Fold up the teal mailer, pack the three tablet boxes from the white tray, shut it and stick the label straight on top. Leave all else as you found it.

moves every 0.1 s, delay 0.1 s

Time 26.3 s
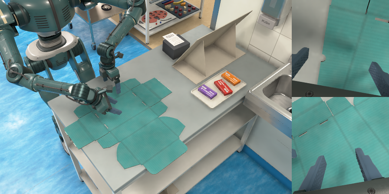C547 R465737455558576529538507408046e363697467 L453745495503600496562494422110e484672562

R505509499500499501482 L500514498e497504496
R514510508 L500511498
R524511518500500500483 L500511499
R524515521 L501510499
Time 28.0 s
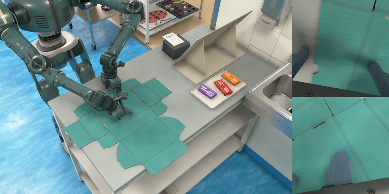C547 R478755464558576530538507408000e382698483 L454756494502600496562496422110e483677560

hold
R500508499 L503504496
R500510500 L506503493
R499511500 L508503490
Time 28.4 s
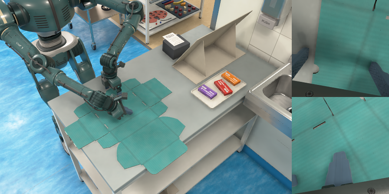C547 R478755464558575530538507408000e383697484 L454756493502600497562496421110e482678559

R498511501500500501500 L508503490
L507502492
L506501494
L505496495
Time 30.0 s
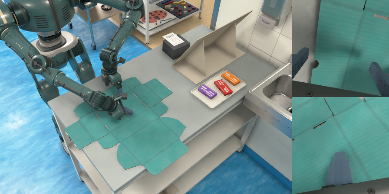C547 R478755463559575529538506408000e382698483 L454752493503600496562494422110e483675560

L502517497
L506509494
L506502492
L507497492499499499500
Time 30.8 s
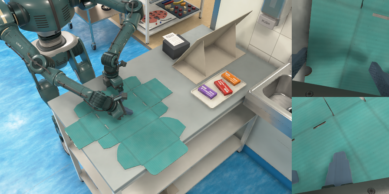C547 R478755464559575530538506408000e382697483 L457750489503600496562494422110e482674558

L510480488
R497510503 L512482485
R497508502 L513486484499500501486
R498507502 L509493488496500503500
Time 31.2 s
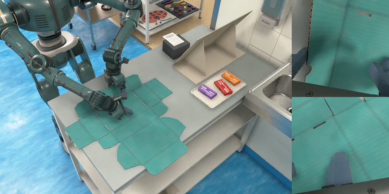C547 R478755464559575530538506408000e382697483 L461742484503600496562495422110e481672557

R498505502 L505499493492500505473
L502504496490500507500
L501507497491499507460
L500509498491499507460
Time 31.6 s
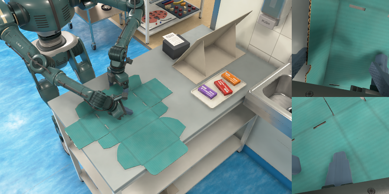C547 R478755464559575529538506408000e382697483 L462742483494599486563492423110e483673561

L499511499491499507460
L498512500492500507460
L497512500493500507460e505508512
L496510501493500506462e505508513
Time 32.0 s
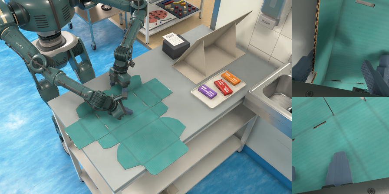C547 R478755464559575530538507408000e382697483 L460746483483595475564491424075e487678568

L495509502493500505460e505510515
L495508503494501505466e504509514
L495505504494502505461
L493505505495503505500
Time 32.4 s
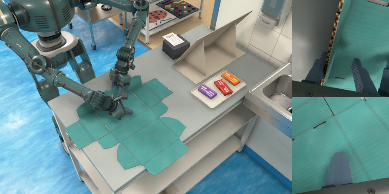C547 R478755464559575530538507408000e382698483 L458749484475591466564489424039e489681573

L494505505495503504500
L496503503
hold
hold
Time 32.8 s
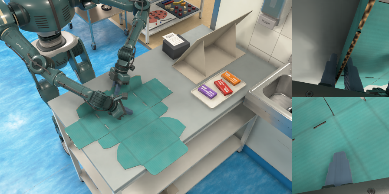C547 R478755464559575530538507408000e382698483 L456750486470588462562488422014e490684578

L501501499500500501486
hold
hold
hold
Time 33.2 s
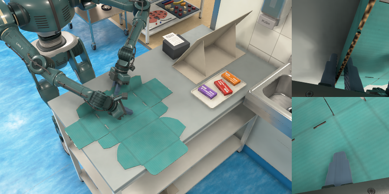C547 R478755464559575530538507408000e382698483 L456750486470588462562488423014e490684578

hold
L500501500
hold
hold
hold
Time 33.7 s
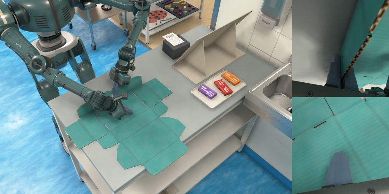C547 R478755464558575530538507408000e382698483 L456750486471587461562487423003e490684578

hold
R500496502 L501501499507501506500
R498488500 L503501498514501511500
R483484486502504502500 L502501497516501512500
R465486471504508503510e457508465 L500501499515501512500
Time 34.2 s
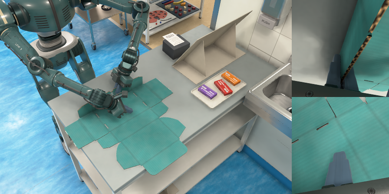C547 R476751462558576529536509407000e376699478 L457750485459588475561506421003e487686572

R457488466506509503507e454505467 L494502504515501512500
R458488470508510503511e458504474 L489502511515503512500
R457489474510511503500e459505479 L484502519516504512500
R456490477512512503515e458504483 L479502524516505512500
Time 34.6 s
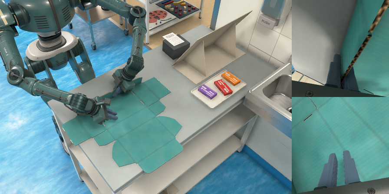C547 R457746448559576529520520404014e356702466 L453750489444583496555534424003e484688565

R451490483516514504500 L475503528516506511500
R447490490519515504520 L474503529516506511500
R446489494522515503500 L474503529515506510500
R449490496524516503521 L474502529514506509500e497507499
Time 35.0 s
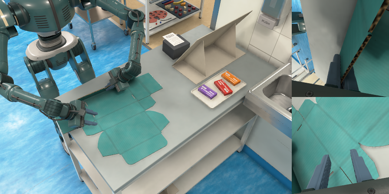C547 R434741443562570535497547412043e334705461 L442751502433572520542558431003e481692563

R459491496523515503500 L477502526511505507500
R469492495522514503520 L481502522509504505500
R479493491522513503500 L486502516508503505500
R486494488522513503520 L491501510506502504500
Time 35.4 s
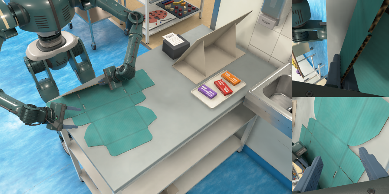C547 R420737440568560542477572435071e321706462 L434752511429562534533571438003e481695564

R492494485521512504500 L495500505496501498500
R496495483520512505520 L498498504486501493500
R502494481521512505500 L498494505478500489500e519483529
R506496481520510505500 L498489505475500487500e520479535
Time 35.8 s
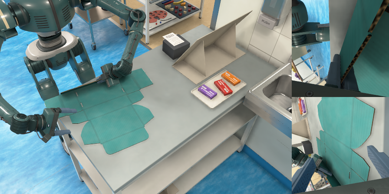C547 R418735433573550547462586467100e324705461 L432751513436574522538555426003e486691572

R505497488512506503500 L498476505475500487500e518476536
R502500497 L498465505477500488500e514475533
L497456505479500489500e511473530
L497454504482501491500
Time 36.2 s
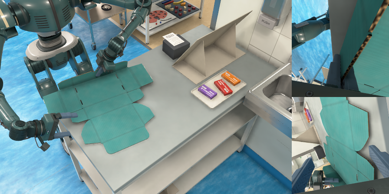C547 R419734430574547548459588478100e329704460 L431736516452587491546517413003e493680586

L498464503487501493500
L499475502491500496500
L499488501495500498500
L500497500
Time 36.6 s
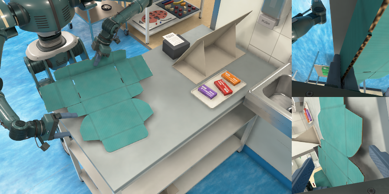C547 R419734430574547548459588478100e329704460 L431725517458588478546500411003e494675592

L500500500
hold
R502503501
R510518506
R520532511500501500500
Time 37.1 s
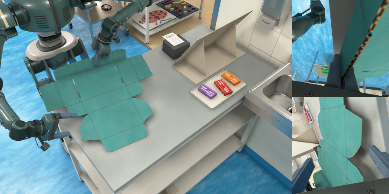C547 R420735430574547548459588478100e330705461 L431725517458588478546500411003e494675592

R529525516501501500500e519508506
R533507517501500499496
R533499516501500498500
R528499513501500497486
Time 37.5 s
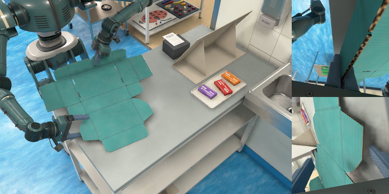C547 R432743437575545549460589479096e340708464 L431725517458588478546500411003e494675592

R518498508502500495500
R510495504503500493482
R505493502505500491500
R504491501506500489480
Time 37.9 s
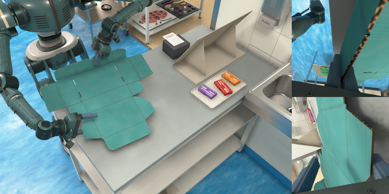C547 R439742440578537550467593482071e344709465 L431725517459588478547500412003e494674592

R503492500506500489500 L499502500
R503494501505500490481 L499505500499501499500
R502495501504500491500 L499506501498501499500
R502496501505500491481 L500506501498501499500
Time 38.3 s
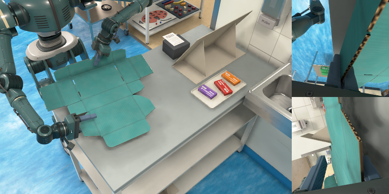C547 R441739440583520553482598490043e348711467 L431726517459588477546498411003e494675593

R502497501505500492500 L500506501498501499500
R502497501504500492481 L500506501498502499500
R501497500503500492500 L499505501
R501497500503500493481 L499505500499501499500
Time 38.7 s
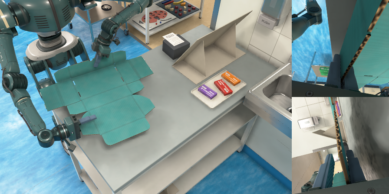C547 R441738441584506553495600497015e354710469 L431729517460588474545495411003e494676594

R501498500503500496500
hold
R500500501500500500500 L500500501
R500500500499500499500 L500501501
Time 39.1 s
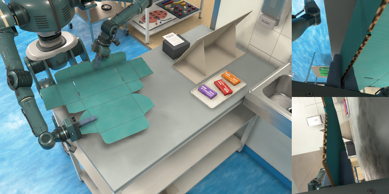C547 R441737441584500554500600500003e357708469 L431730517461588473545493411003e494677594

R500498500493500496500 L500506500498500499500
R500494502486500493500 L499512501497500498500
R497494504481500491500 L499517501
R496492506479500489500 L499520500e499507498
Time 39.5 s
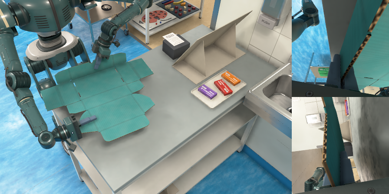C547 R441736441585501553507599486003e351712469 L430733517462588471545490411003e494679595

R495492510477500488500e472516500 L500522500e499506499
R494492513476499487500e472513501 L500520499
R493491515474499487500 L500519496
R494491516474498486500 L502517493
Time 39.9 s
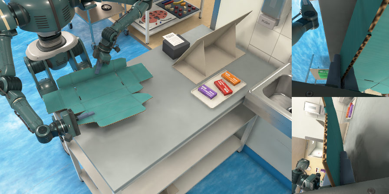C547 R439732445586504551524585453003e338718470 L430743518462588472545491411003e493683594

R495489515473497486500 L503512487498498499500
R496487511474496487500 L504507480
R497487505474496487500 L505503473498497499500
R500488500476495487500 L506500470499496499500
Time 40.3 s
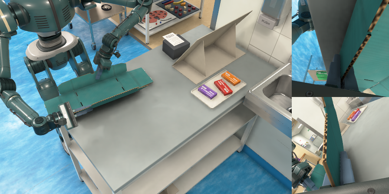C547 R437726449586507551540553425003e333721471 L431749512462588471547491412003e492685589

R502491494479495488500 L507499467499496499500
R504495490482495490500 L507500467499496499500
R504498489485496492500 L506501470499496500500
R503499489487497493500 L505501475499497499500e495499482
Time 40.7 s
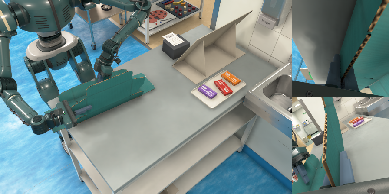C547 R437722446583508554552520417003e339717469 L434749499464588468553491415003e490687580

R502501492490498494500 L503500482499498499500e496498486
R501504496493498496500 L502500490e498498492
L501500496
R501504500499500500500
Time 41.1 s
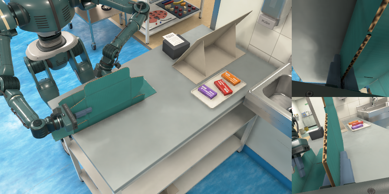C547 R438722443582508556556505417003e342714468 L435750493466588466555490417003e489686576

L500499498
hold
L500499498500499500523
hold
hold
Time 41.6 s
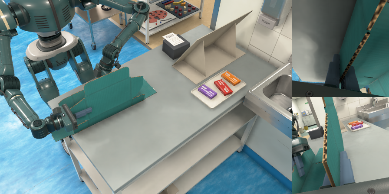C547 R438722443583508556556505417003e342714468 L435749492466588466556490417014e489686575

hold
hold
hold
L502501502500500499514
L507501511499497497500
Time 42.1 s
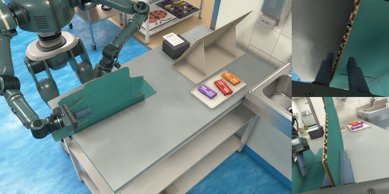C547 R438722443583508556556505417003e342714468 L435749492466588466556490417026e489686576

L515501521498493495521
L523501525497494495500
L531502525498497496511
L538503528499498498500
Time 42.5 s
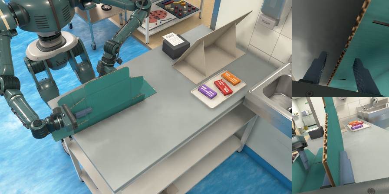C547 R438722443583508556556504417003e342714468 L441750499474588461560484422048e492685585

L544503530499500498500
L550502525499505498500
L551502514500508497500e501490523
L537501493499506494500
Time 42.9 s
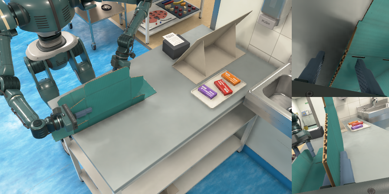C547 R438722443583508556556504417003e342714468 L463751512476589460557480421056e494681604

L519500473499501491500
L506500464502498490500
L499500464505497491500
R501504501 L488502465507497492500
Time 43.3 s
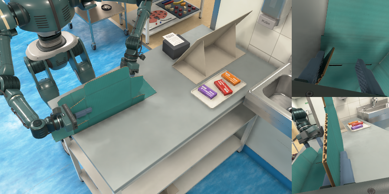C547 R438722443583508556556504417003e342714468 L470750502486592462553475419056e493681590

L478501470508497492500
L470500476507497492500e487495451
L471499483505498494500
L494500495500500501500
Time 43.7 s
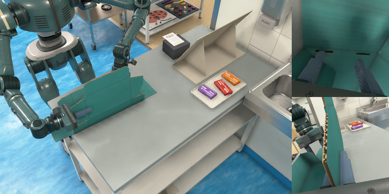C547 R438722443583508556556504417003e342714468 L462751491497596471553477419056e489680575

L522501506494501508503
L542501513490501514503
L551501515487502517500
L555501512487503517500
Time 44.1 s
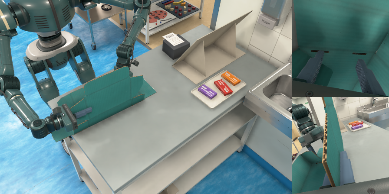C547 R438722443583508556556504417003e342714468 L471751492485592464555477420059e492684587

L555500508489504516500
L544500497493508512500
L532501487497512507500
L523501482499514504500
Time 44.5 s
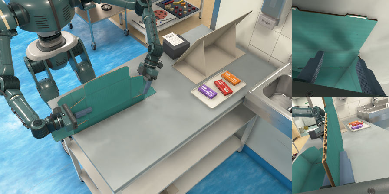C547 R438722443583508556556505417003e342715468 L492751494463581455553478418059e491690586

L511500480500518501500
L497500478502522497500
R500504500 L486500483503522494507
L478500497502519492500e497490487
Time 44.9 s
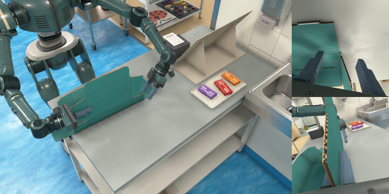C547 R438722443583508556556505417003e342715468 L494751485451581469527480406059e482691563

L477501512501513491507e513491520
L479500520501503491500
L480500522500496492505
L475500520501490489500
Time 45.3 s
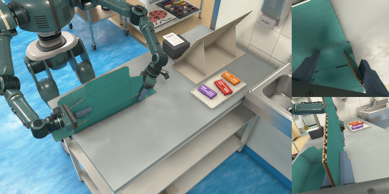C547 R438722443582508556556504417003e342714468 L486751489457587477511479403070e487688572

L468500515504485485500
L463500503507479485500
L462500491509475488500
L463500481509477491500e489489460
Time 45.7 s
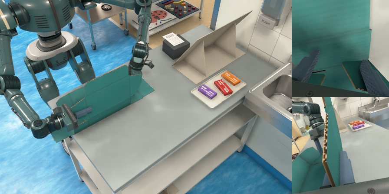C547 R438722443582508557557505418003e343714468 L472751494485595475533481408075e491681579

L466500477509481493515e483491452
L474500481507487496500
L483500487505493498525
L492499493503497500500
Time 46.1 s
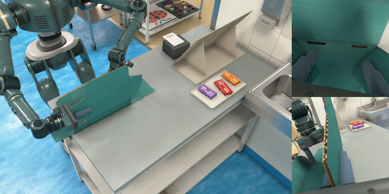C547 R438722443582508557556505418003e343714468 L460751487499599483552486416087e485678565

L496499496502499502492
L501499497
L504500499500500500484
L510501504499499501500
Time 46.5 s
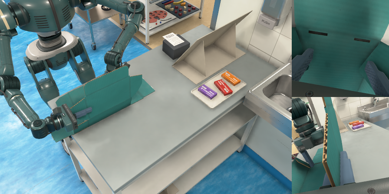C547 R438722443582508556556505417003e343714468 L458750485499599486555489417090e483678561

L517500511498499503506
L531497526497500507500
L544495541496501512507e522501558
L546495549496501515500e518502563
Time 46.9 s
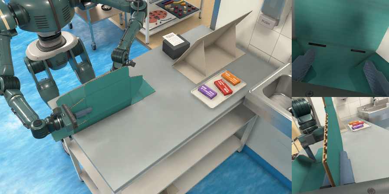C547 R438722443582508556556505417003e342714468 L466750491494598483556489418089e488679571

L543496550497501515507e512501560
L538497547497502514500
L536497544497502512500
L533504536498501508500
